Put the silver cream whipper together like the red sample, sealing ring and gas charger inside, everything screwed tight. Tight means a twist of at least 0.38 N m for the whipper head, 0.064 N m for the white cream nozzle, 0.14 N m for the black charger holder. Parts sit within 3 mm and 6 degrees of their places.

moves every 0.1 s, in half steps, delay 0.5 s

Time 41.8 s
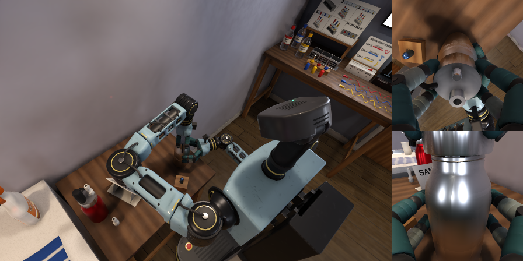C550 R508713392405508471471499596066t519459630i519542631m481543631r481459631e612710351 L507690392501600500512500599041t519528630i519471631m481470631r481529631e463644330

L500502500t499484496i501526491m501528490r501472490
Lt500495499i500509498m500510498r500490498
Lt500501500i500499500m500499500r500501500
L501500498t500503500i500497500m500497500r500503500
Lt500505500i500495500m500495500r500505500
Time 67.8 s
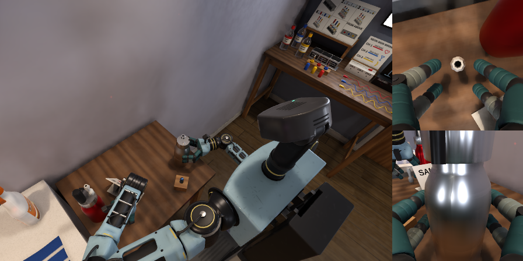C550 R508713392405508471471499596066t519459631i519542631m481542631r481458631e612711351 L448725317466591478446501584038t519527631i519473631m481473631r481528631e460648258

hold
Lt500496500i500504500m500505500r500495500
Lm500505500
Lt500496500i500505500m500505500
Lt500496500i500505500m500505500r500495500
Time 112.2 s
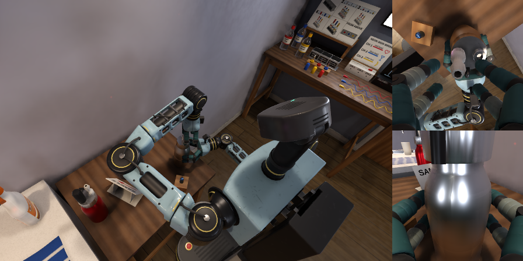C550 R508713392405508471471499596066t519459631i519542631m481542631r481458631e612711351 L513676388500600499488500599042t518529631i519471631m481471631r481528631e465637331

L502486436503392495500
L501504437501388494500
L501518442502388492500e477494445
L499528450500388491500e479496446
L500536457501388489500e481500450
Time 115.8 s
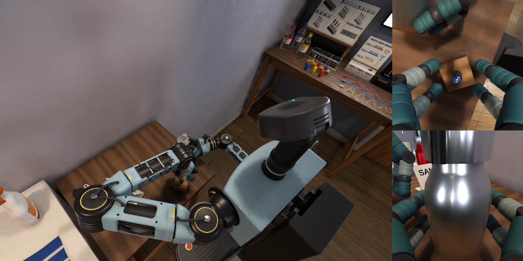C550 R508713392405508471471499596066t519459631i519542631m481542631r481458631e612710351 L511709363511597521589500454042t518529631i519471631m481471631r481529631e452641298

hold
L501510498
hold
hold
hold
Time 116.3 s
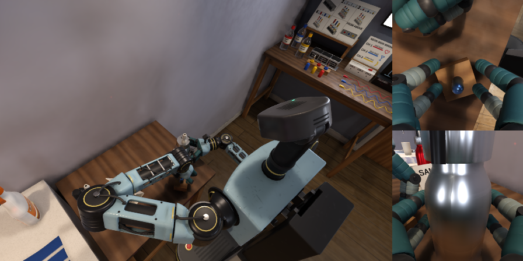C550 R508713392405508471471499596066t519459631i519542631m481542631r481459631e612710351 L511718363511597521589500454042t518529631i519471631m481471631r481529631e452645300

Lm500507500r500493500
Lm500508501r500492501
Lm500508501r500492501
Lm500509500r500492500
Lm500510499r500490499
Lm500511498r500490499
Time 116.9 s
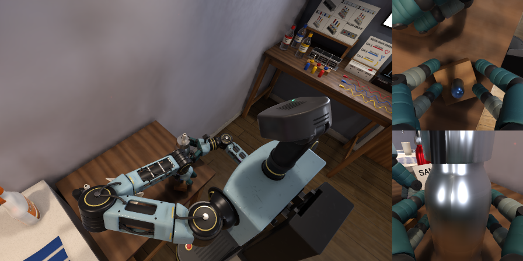C550 R508713392405508471471499596066t519459631i519542631m481542631r481459631e612710351 L511720363511597521589500454042t518529631i519471631m481472631r481528631e452646300

Lm500511498r500490498
Lm500511497r500490498
Lm500512496r500489497
Lm500511496
Lr500489496
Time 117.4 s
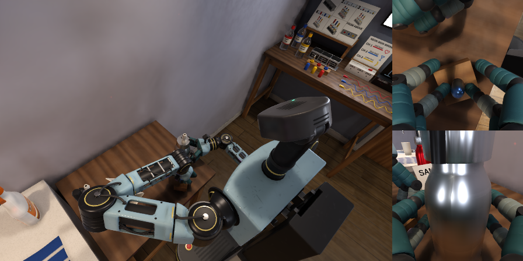C550 R508713392405508471471499596066t519459631i519542631m481542631r481459631e612710351 L511720363511597521589500454042t518529631i519471631m481484632r481516631e452646300

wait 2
L503486499
L503472499
L502460501
L502454501
L501442503e500466496
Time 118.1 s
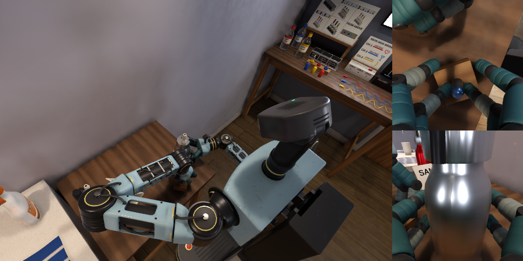C550 R508713392405508471471499596066t519459631i519542631m481542631r481459631e612710351 L511720363511597521589500454042t518529631i519471631m481486632r481515632e452646300

L501426507
L501400516500498500500
L500374525498494499500
L500354530498486499500
L499340533498478499500e514428516
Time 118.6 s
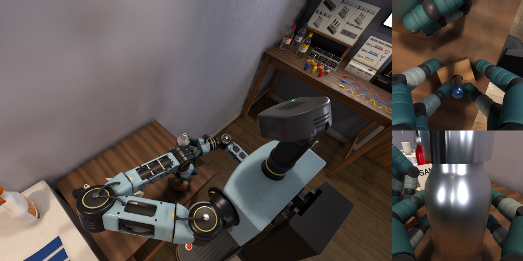C550 R508713392405508471471499596066t519459631i519542631m481542631r481459631e612710351 L511713363511597522589500454042t518529631i519471631m481486632r481515632e452644299

L499336533498470499500e519422519
L498332535500464500500
L497332537500460500500
L497334541500458500500
L496340547500458500500
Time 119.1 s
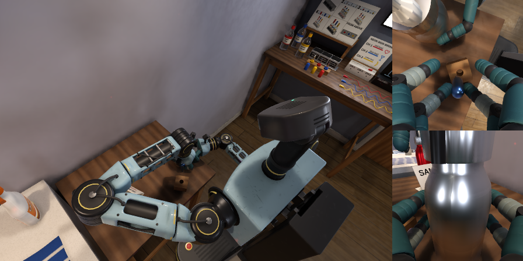C550 R508713392405508471471500596066t519459631i519542631m481542631r481459631e612710351 L510690367510597522591500458042t518529631i519471631m481486632r481515632e453634299

L496352555500462500500e547426545
L495390563500468500500
L495438570502476501500
L495506574502482501500
L495564574502486501500
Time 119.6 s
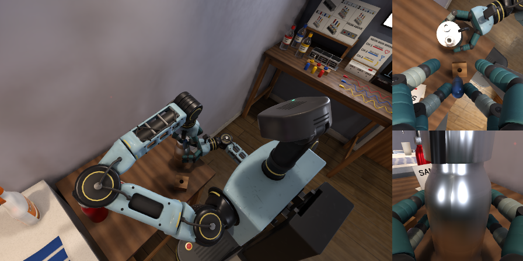C550 R508713392405508471471499596066t519459631i519542631m481542631r481459631e612710351 L509660374505597523598500480042t518529631i519471631m481486632r481515632e457619304

L494606567
L495622558
L498610542e494540529
L499586529e497528519
L501552516
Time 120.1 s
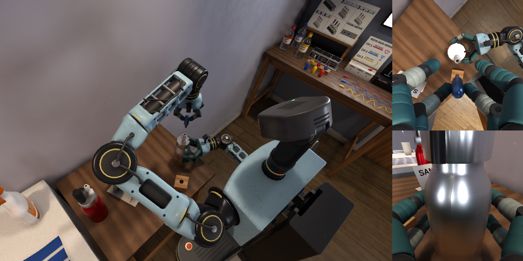C550 R508713392405508471471500596066t519459631i519542631m481542631r481459631e612710351 L508642388500597524600499502042t518529631i519471631m481486632r481515632e465608314

hold
hold
hold
hold
L502514501
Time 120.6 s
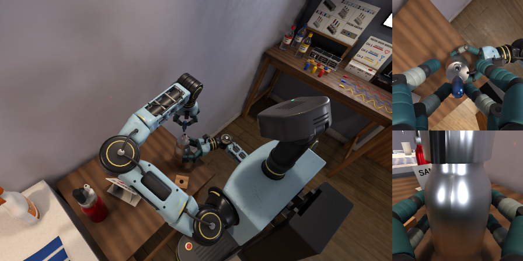C550 R508713392405508471471500596066t519459631i519542631m481542631r481459631e612710351 L507662398500597524600499504042t518529631i519471631m481486632r481515632e465616321

L501528503498500499500
L500536504496500498500
L501536503
L502530501
L503524499
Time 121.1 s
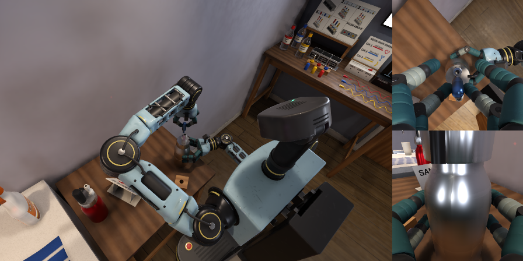C550 R508713392405508471471500596066t519459631i519542631m481542631r481459631e612711351 L507664399499597524600499504042t518529631i519471631m481486632r481515632e465617322

L501520498
L500518500
L500518500
L500518500
L501516498
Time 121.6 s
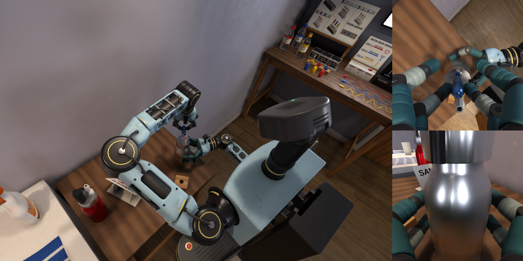C550 R508713392405508471471500596066t519459631i519542631m481542631r481459631e612711351 L507671400500597523600499504042t518529631i519471631m481486632r481515632e464619323

hold
hold
hold
Lm500508497r500492497
Lm500503499r500497499
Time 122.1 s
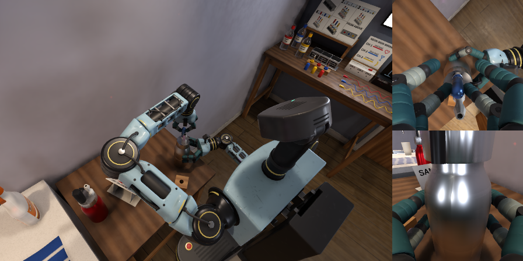C550 R508713392405508471471499596066t519459631i519542631m481542631r481459631e612711351 L507674400500597523600499504042t518529631i519471631m481486632r481515632e464621324

Lt500501500i500499500m500499500r500501500
Lt500504500i500496500m500497500r500503500
Lt500506500i500494500m500495500r500505500
Lt500506500i500494500m500479499r500519499
Lt500501500i500499500m500483499r500516499
Lt500498500i500502500m500488499r500511499
hold
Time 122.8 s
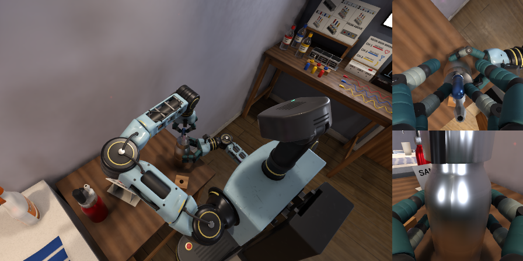C550 R508713392405508471471500596066t519459631i519542631m481542631r481459631e612711351 L507675400500597523600499504042t518529631i519471631m481486632r481516632e464621324

hold
hold
Ri499461491m499462491r499537490
L501494498
L502480496
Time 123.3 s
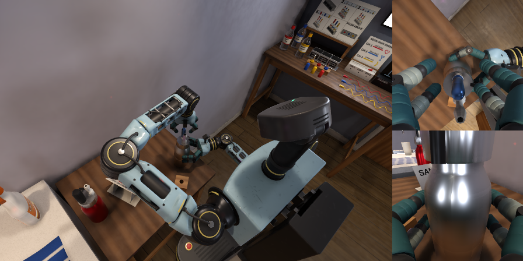C550 R508713392405508471471500596066t519459631i519542631m481542631r481459631e612711351 L507676400500597523600499504052t518534631i519466631m481469631r481532631e464622324

L499462493
L490442484
L472432472497500501500
L436442453e479484442
L403466439496500500500e465500416
L379496428496500500500e457520401
L368522425494500499500e459534397
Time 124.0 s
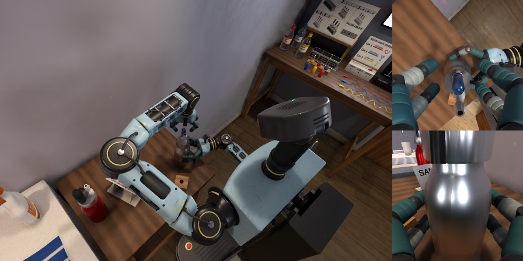C550 R508713392405508471471500596066t519459631i519542631m481542631r481459631e612711351 L506672399500597523600499504048t518532631i519468631m481468631r481532631e464621323

L365542425493500501500
L366556428493500501500
L368566429492500503500
L370572430492500503500
L372576434492500503500
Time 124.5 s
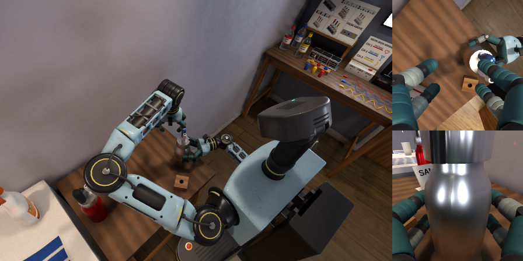C550 R508713392405508471471500596066t519459631i519542631m481542631r481459631e612711351 L490664389500598521600499504048t518532631i519468631m481468631r481532631e459619310

L374578434492500503500e496536442
L374580434492500503500e500530448
Ri499461490m499461490r499537490 L373580436492500503500
L373580436492500503500
L373580436
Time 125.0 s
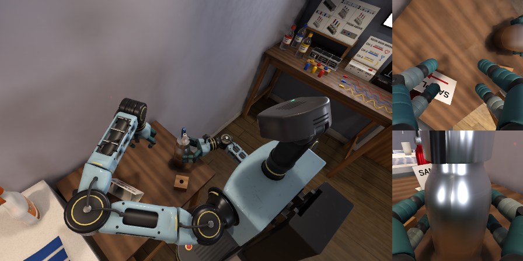C550 R508713392405508471471500596066t519459631i519542631m481542631r481459631e612711351 L463676375501599517600499504048t518532631i519468631m481468631r481532631e453629291

L372578434495500502500
L372574434495500502500
L378566436
L388556442e498512512
L411540454
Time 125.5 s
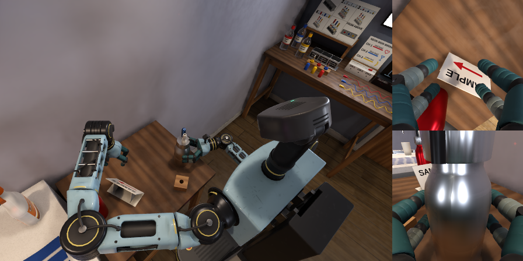C550 R508713392405508471471499596066t519459631i519542631m481542631r481459631e612711351 L437692362501599512600499504048t518532631i519468631m481468631r481532631e453636281

L437526465
L464514479
L485506490498500504500
hold
hold
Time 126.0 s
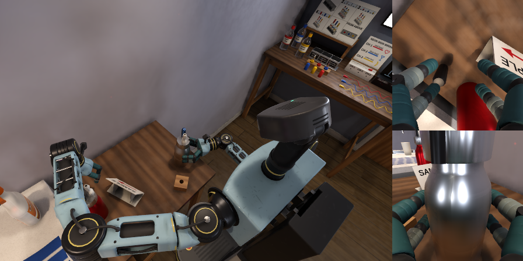C550 R508713392405508471471500596066t519459631i519542631m481542631r481459631e612711351 L412706350501600509600498504048t518532631i519468631m481468631r481532631e452641280

hold
hold
hold
L502498501
hold
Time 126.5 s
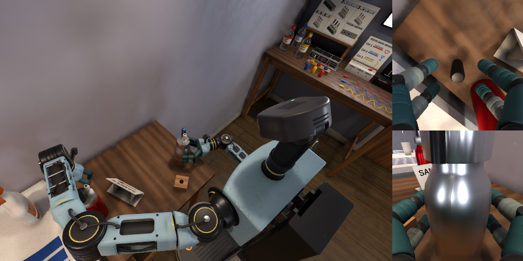C550 R508713392405508471471500596066t519459631i519542631m481542631r481459631e612710351 L405708346500600508600500504048t518532631i519468631m481468631r481532631e452641282

Ri499461490m499461490r499537490
Ri499461490m499461490r499537490
Ri499461490m499461490r499537490
Ri499461490m499461490r499537490
Ri499461490m499461490r499537490
Ri499461490m499461490r499537490 L504504500
Ri499461490m499461490r499537490 L504516500
Ri499461490m499461490r499537490 L504530500502498501500
Ri499461490m499461490r499537490 L503540499
Ri499461490m499461490r499537490 L503542499
Ri499461490m499461490r499537490 L503536499
Ri499461490m499461490r499537490 L503524499
Ri499461490m499461490r499537490 L502512501
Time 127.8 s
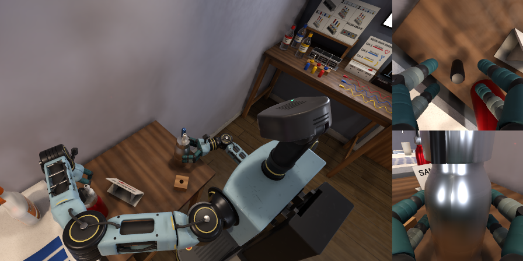C550 R508713392405508471471500596066t519459631i519542631m481542631r481459631e612710351 L405709346500600508600500504048t518532631i519468631m481468631r481532631e452642282

Ri499461490m499461490r499537490
Ri499461490m499461490r499537490
Ri499461490m499461490r499537490 L503500499
Ri499461490m499461490r499537490
Ri499461490m499461490r499537490
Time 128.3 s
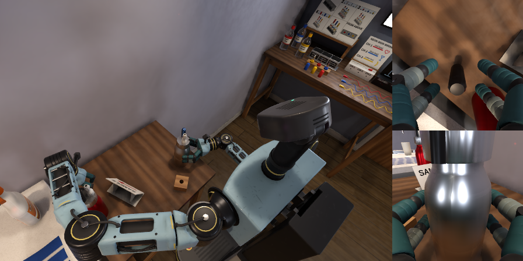C550 R508713392405508471471500596066t519459631i519542631m481542631r481459631e612710351 L406717346500600509600500505048t518532631i519468631m481468631r481532631e452644282

Ri499461490m499461490r499537490
Ri499461490m499461490r499537490 Lm500508501r500491501
Ri499462490m499461490r499537490 Lr500492501
Ri499462490m499461490r499537490 Lm500508501r500491501
Ri499461490m499461490r499537490 Lm500509500r500490500
Ri499461490m499461490r499537490 Lm500510499r500490499
Ri499462490m499461490r499537490 Lm500510499r500490499
Ri499462490m499461490r499537490 Lm500510499r500489498
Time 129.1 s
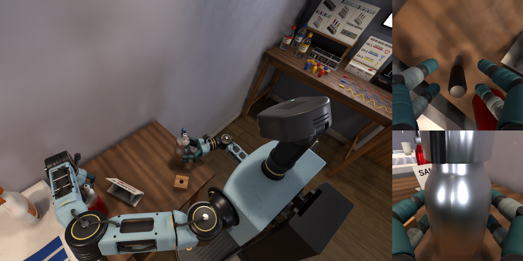C550 R508713392405508471471500596066t519459631i519542631m481542631r481459631e612710351 L405718346500600509600500505048t518532631i519468631m481469631r481531631e452644283

Ri499462490m499461490r499537490 Lm500510498r500489497
Ri499462490m499461490r499537490 Lm500510498r500489497
Ri499461490m499461490r499537490
Ri499462490m499461490r499537490
Ri499462490m499461490r499537490
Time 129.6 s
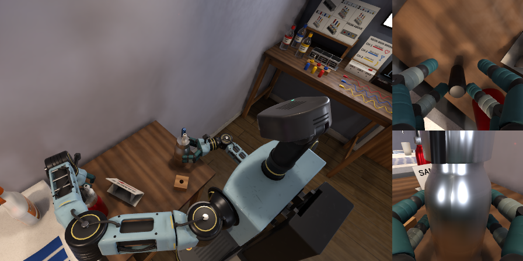C550 R508713392405508471471500596066t519459631i519542631m481542631r481459631e612710351 L405718346500600509600500505048t518532631i519468631m481480632r481519632e452644283

Ri499462490m499461490r499537490
Ri499462490m499461490r499537490
Ri499462490m499461490r499537490 L503496499
Ri499462490m499461490r499537490 L503482499
Ri499462490m499461490r499537490 L502466501
Ri499462490m499461490r499537490 L505456503
Ri499462490m499461490r499537490 L509454509
Ri499462490m499461490r499537490 L521450520
Ri499462490m499461490r499537490 L538440535
Ri499462490m499461490r499537490 L559424551
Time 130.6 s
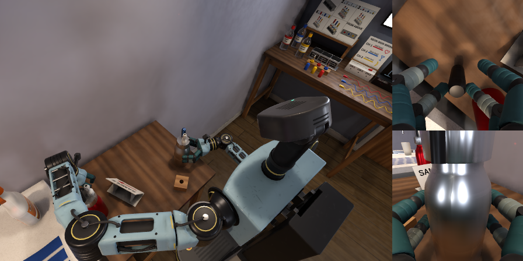C550 R508713392405508471471500596066t519459631i519542631m481542631r481459631e612710351 L405717346499600509600500505048t518532631i519468631m481480633r481518632e452644282

Ri499462490m499461490r499537490 L580408562498498499500e501464516
Ri499462490m499461490r499537490 L595400570498492499500
Ri499462490m499461490r499537490 L605396571498486499500
Ri499462490m499461490r499537490 L612398570498480499500
Ri499462490m499461490r499537490 L617400565498476499500
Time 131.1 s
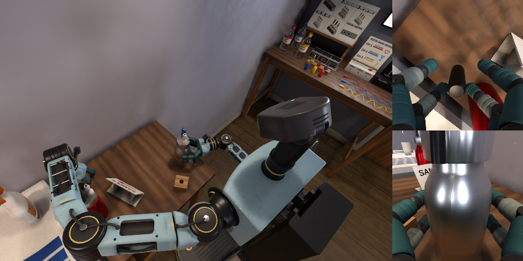C550 R508713392405508471471500596066t519459631i519542631m481542631r481459631e612710351 L408708349499600509600500505048t518532631i519468631m481480633r481518632e452642282

Ri499462490m499461490r499537490 L622404564498472499500
Ri499462490m499461490r499537490 L626406561499468497500
Ri499462490m499461490r499537490 L631412561499466497500e509454556
Ri499462490m499461490r499537490 L633416560499466497500e514448564
Ri499462490m499461490r499537490 L639420559499466497500e520444569
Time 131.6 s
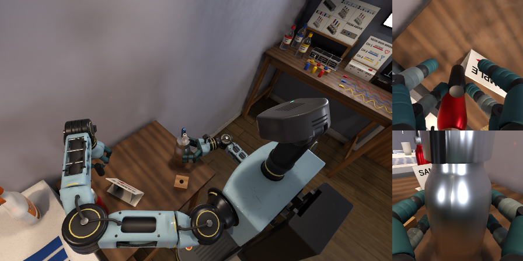C550 R508713392405508471471499596066t519459631i519542631m481542631r481459631e612711351 L424690361498600509600501510048t518532631i519468631m481480633r481518632e452635285

Ri499462490m499461490r499537490 L642426556498468499500
Ri499462490m499461490r499537490 L645432555500468500500
Ri499462490m499461490r499537490 L647436556500470500500
Ri499462490m499461490r499537490 L647444556501472498500e548450586
Ri499462490m499461490r499537490 L648450557501476498500e558450589
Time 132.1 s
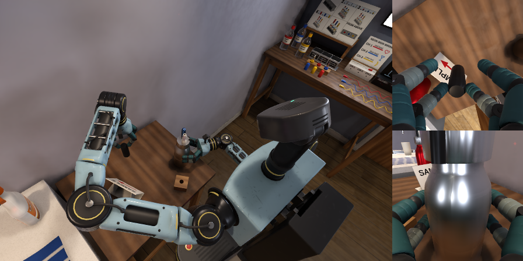C550 R508713392405508471471499596066t519459631i519542631m481542631r481459631e612711351 L448671374497600508595501530048t518532631i519468631m481480633r481518632e454626295

Ri499462490m499461490r499537490 L640462555501482498500e561456586
Ri499462490m499461490r499537490 L629472551501486498500
Ri499462490m499461490r499537490 L602484542
Ri499462490m499461490r499537490 L572494531
Ri499462490m499461490r499537490 L541500517
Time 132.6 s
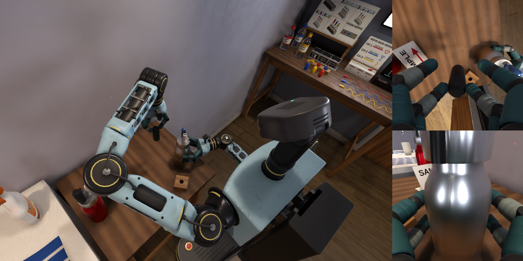C550 R508713392405508471471500596066t519459631i519542631m481542631r481459631e612711351 L480656386495600507585501553048t518532631i519468631m481480633r481518632e461615311

Ri499462490m499461490r499537490
Ri499462490m499461490r499537490
Ri499462490m499461490r499537490 L503500499
Ri499462490m499461490r499537490
Ri499462490m499461490r499537490
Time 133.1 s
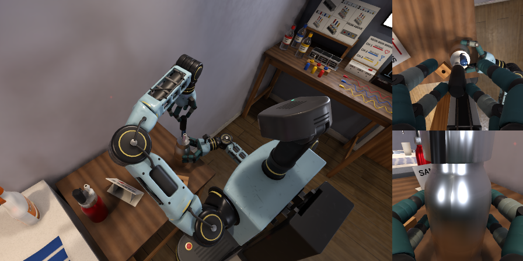C550 R508713392405508471471500596066t518459631i519542631m481542631r481458631e612710351 L504650396494600506580501560048t518532631i519468631m481480633r481518632e472609326

Ri499462490m499461490r499537490 L498504504
Ri499462490m499461490r499537490 L494510508498500504500
Ri499462490m499461490r499537490 L492520511
Ri499462490m499461490r499537490 L494528511500500504500
Ri499462490m499461490r499537490 L496534507
Ri499462490m499461490r499537490 L499538502
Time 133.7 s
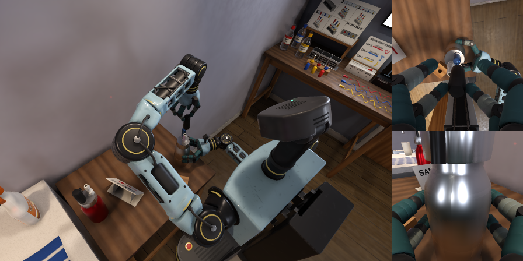C550 R508713392405508471471500596066t518459631i519542631m481542631r481458631e612710351 L506651397495600507580500560048t518532631i519468631m481480633r481518632e473609327

Ri499462490m499461490r499537490 L500540500
Ri499462490m499461490r499537490 L501540498
Ri499462490m499461490r499537490 L501538498
Ri499462490m499461490r499537490 L501540498
Ri499462490m499461490r499537490 L501538498e497508501
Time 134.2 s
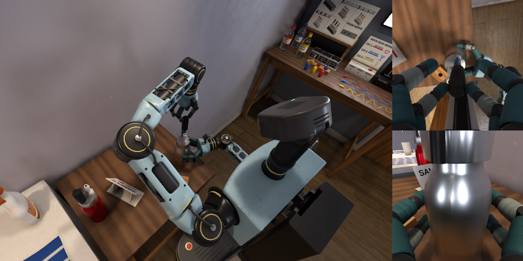C550 R508713392405508471471500596066t518459631i519542631m481542631r481458631e612710351 L505656399493600506580502560048t518532631i519468631m481480633r481518632e473610329

Ri499462490m499461490r499537490 L501534498
Ri499462490m499461490r499537490 L503530499
Ri499462490m499461490r499537490 L501524498
Ri499462490m499461490r499537490 L503518499
Ri499462490m499461490r499537490 L501510498
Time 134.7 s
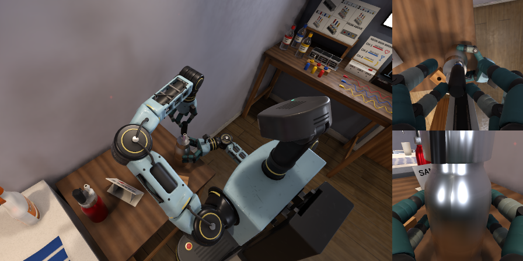C550 R508713392405508471471500596066t518459631i519542631m481542631r481458631e612710351 L504664399493600506580502560048t518532631i519468631m481480633r481518632e471614329

Ri499462490m499461490r499537490
Ri499462490m499461490r499537490
Ri499462490m499461490r499537490
Ri499462490m499461490r499537490
Ri499462490m499461490r499537490 L503500499500504500500
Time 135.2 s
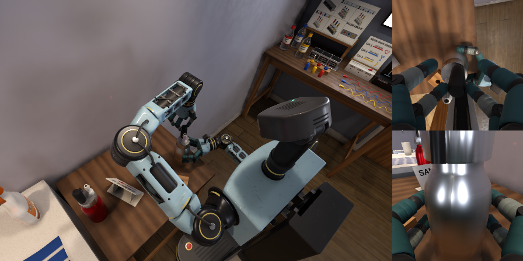C550 R508713392405508471471500596066t519459631i519542631m481542631r481458631e612711351 L505670399493600506580502560048t518532631i519468631m481480633r481518632e471615329

Ri499462490m499461491r499537490 L504500500500524500500
Ri499462490m499461491r499537490 L508500502500552500500
Ri499462490m499461490r499537490 L514500503500588500500
Ri499462490m499461490r499537490 L519500503500616500500e490520502
Ri499462490m499461490r499537490 L521500499501632498500e488522501
Ri498462490m499461491r499537490 L522500498501640498500e488524501
Ri498462490m498461491r499537490 L520500492501642498500e488528501
